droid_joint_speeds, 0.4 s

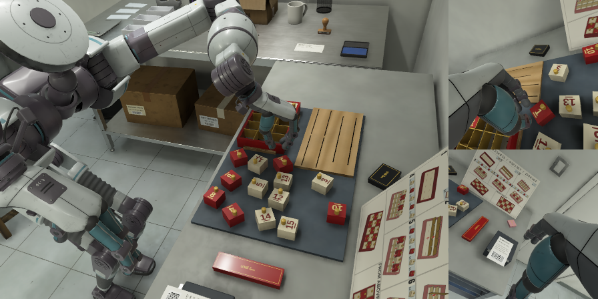R joints 140 81 -63 120 -91 95 -142, 590 -416 284, -1 0 -100, 100 0 -1, 119, tips 21 -14 152, 30 130 154, 6 130 155. L joints 147 41 -102 114 69 -92 102, 752 135 94, -1 -2 -100, -86 -51 2, 14, tips 21 -41 153, 33 -75 154, 9 -75 155. Torso joints 269. Base. Camera 957 -644 765, -33 69 -65, 93 36 -9

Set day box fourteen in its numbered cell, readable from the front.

[0.01, 0.00, 0.01, 0.00, 0.00, 0.01, 0.00, 0.00, 0.000, 0.000, 0.000, 0.000, 0.000, 0.000, 0.000, 0.000, 0.000, -0.04, -0.64, 0.05, -0.40, 0.22, -0.37, 0.66, 0.88, 0.000, 0.000, 0.000, 0.000, 0.000, 0.000, 0.000, 0.000, 0.000, -0.004, 0.000, 0.000, 0.000]
